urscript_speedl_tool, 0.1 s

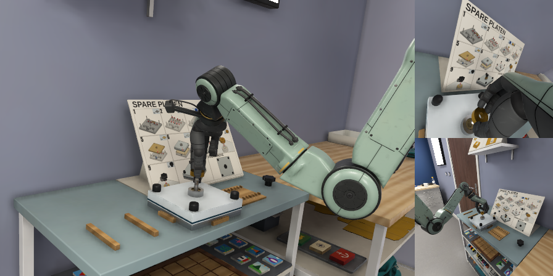R -1 259 900, -1 100 4, -1 -4 100, 28, tips 19 30 148, 30 78 150, 8 77 149, -13 51 67. Base. Camera 377, 2 19 98, 100 -9 0

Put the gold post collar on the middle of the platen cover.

speedl(in_tool([-0.006, -0.010, 0.032, 0.00, 0.00, -0.09]), a=5)
rq_move(226)
set_thumb([0.000, 0.000, 0.000])
set_index([0.000, 0.000, 0.000])
set_middle([0.000, 0.000, 0.000])
set_ring([0.000, 0.000, 0.000])
set_base([0.000, 0.000, 0.00])
